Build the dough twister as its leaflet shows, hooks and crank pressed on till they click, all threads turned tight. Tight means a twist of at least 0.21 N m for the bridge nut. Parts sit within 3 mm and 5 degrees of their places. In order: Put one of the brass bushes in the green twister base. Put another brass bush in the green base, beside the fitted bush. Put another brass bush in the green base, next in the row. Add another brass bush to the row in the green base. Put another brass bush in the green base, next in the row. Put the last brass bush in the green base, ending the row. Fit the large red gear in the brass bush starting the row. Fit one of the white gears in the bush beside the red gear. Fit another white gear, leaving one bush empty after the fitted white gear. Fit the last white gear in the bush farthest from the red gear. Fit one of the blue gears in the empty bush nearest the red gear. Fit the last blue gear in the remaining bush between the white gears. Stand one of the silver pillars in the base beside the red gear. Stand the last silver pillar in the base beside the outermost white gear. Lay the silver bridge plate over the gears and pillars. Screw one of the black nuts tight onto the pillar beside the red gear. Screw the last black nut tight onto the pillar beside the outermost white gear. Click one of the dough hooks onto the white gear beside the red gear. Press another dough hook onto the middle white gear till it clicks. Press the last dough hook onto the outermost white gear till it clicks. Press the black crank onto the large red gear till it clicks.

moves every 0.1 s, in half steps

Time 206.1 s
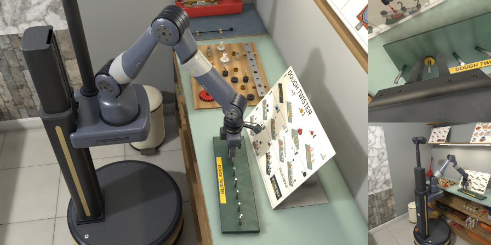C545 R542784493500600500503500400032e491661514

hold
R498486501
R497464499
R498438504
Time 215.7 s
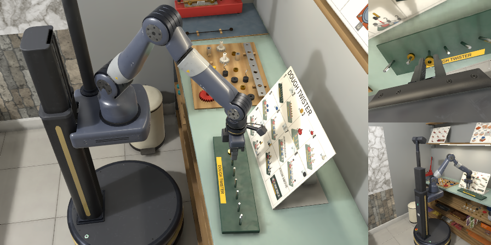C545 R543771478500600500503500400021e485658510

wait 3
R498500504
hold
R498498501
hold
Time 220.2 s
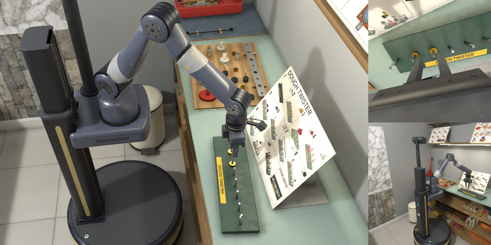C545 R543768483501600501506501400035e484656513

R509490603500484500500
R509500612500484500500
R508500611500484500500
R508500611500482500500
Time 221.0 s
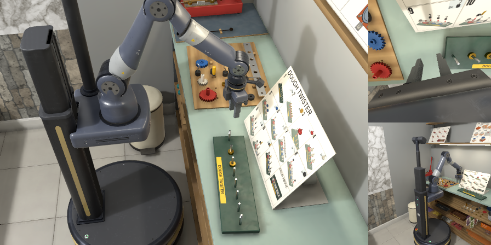C545 R547767531500600500530500405035e484652535

R510500610500482500500
R509500608500484500500
R507500609502484499500
R508500611502482499500
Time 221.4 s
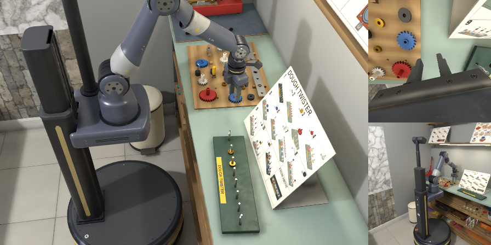C545 R550767555500600500542500409035e485653545

R510500610502482499500
R510502610503482501500
R509500608501484502500
R508500611500484500500
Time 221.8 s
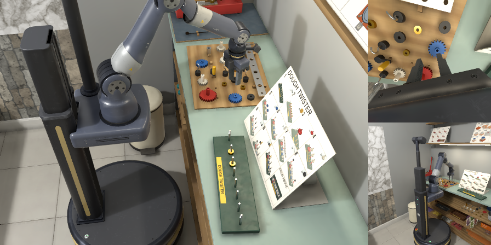C545 R552768579500600500554500416035e488657557

R508500611502482499500
R508500611502482499500
R509500608502484499500
R509500608500484500500
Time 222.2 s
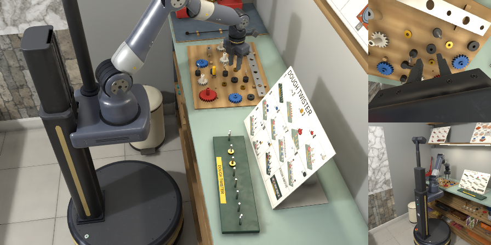C545 R554768604500600500564500424035e491663569

R509500608500482500500
R508500611502482499500
R507500609502484499500
R509502608500484500500
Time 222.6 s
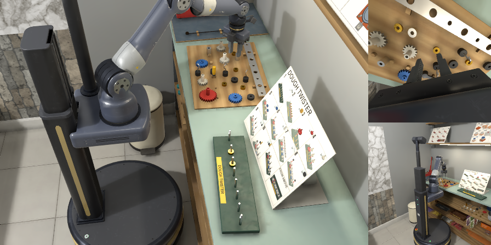C545 R556769628500600500574500432035e494674582

R510512605500484500500
R509528599502484499500
R506538578502488499500
R503542545502492499500
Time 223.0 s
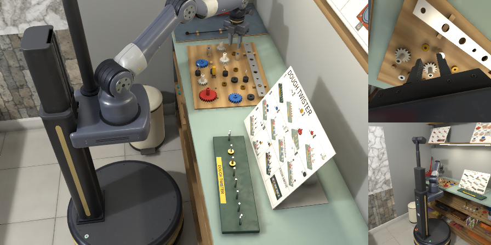C545 R558774649500600499581500441035e497693594

R501532518
R500514504
hold
hold
hold
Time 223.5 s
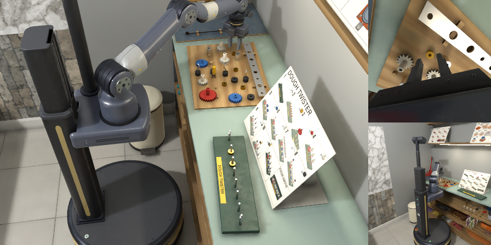C545 R558779652500600500582500442035e498697596

hold
R498496497
hold
R500496496
hold
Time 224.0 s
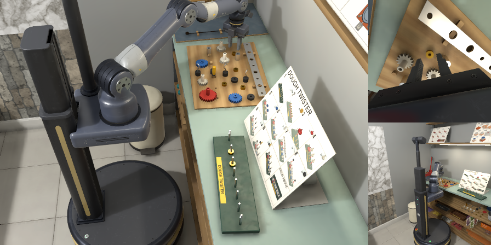C545 R558779652500600500582500442035e498696596

R499498498
hold
R499508498
R499526498
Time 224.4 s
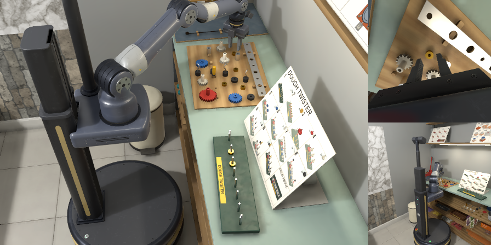C545 R559780652500600500582500442035e498697596

R499540498
R499540498
R499528498
R499510498
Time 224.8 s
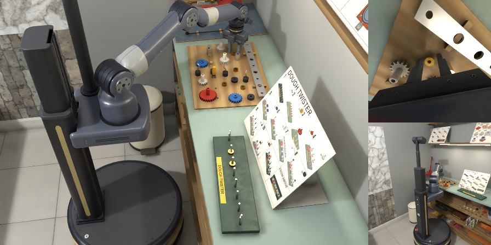C545 R559788652500600500582500442035e499701597

R497502499
R497498499500500500482
hold
hold
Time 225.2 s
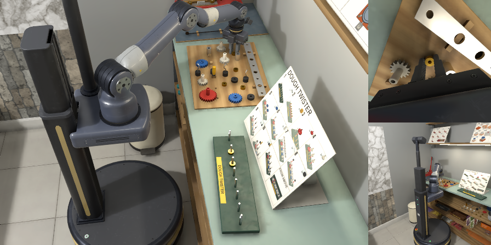C545 R559788652500600500582500442021e499701597

hold
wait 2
R499474498
R500446496
R496418486
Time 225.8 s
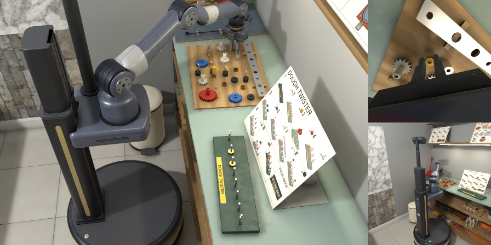C545 R559783652500600500582500442021e499698596

R495408471500502500500
R493424440500506500500
R492456410501508502500
R490480395501508502500
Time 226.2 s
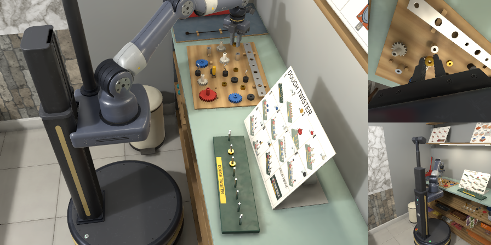C545 R558768640500600501580500440021e496681588

R489492389498508501500
R489498389497508499500
R489498389500508500500
R489498389500508500500
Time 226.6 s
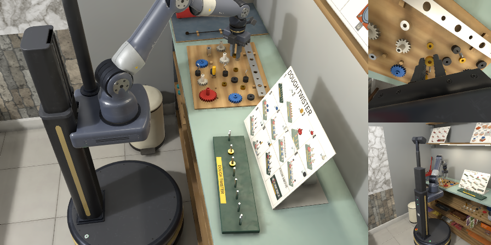C545 R556767616500600500576500435021e492668575

R489498389500508500500
R489500389498508501500
R491500388498510501500
R491498388500510500500
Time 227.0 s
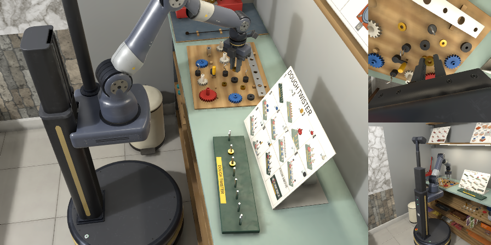C545 R554767592500600500571500430021e490660563

R489498389500508500500
R490498390498508501500
R489500389498508501500
R490500390499508498500
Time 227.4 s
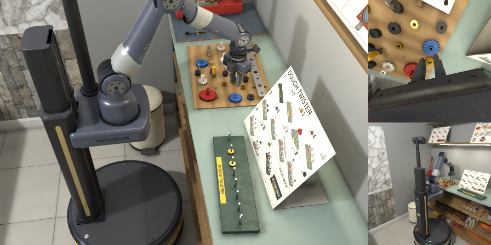C545 R552767568499600501567501426021e487655551

R489498389499510498500
R489498389500510500500
R490500390498508501500
R490500390498508501500
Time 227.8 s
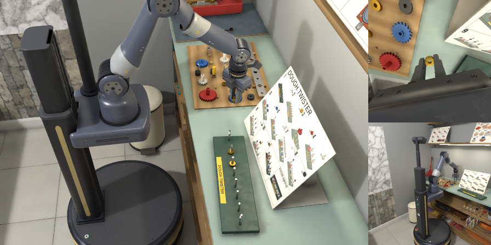C545 R550767544500600501562501421021e485653540

R490498390500508500500
R490498390500508500500
R490500390497508499500
R490500390497510499500
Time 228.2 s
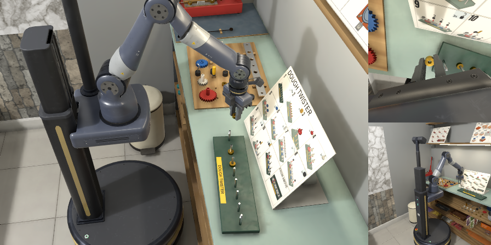C545 R548767520500600501557501418021e484652530

R490500390500510500500
R490500390500508500500
R490498390498508501500
R488500391498508501500
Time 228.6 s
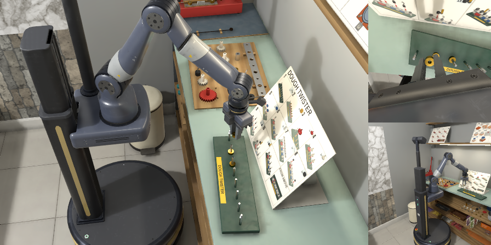C545 R546767496500600501551501414021e484654519

R489500393500508500500
R491504392499508498500
R491508397497508499500
R492516422498506501500
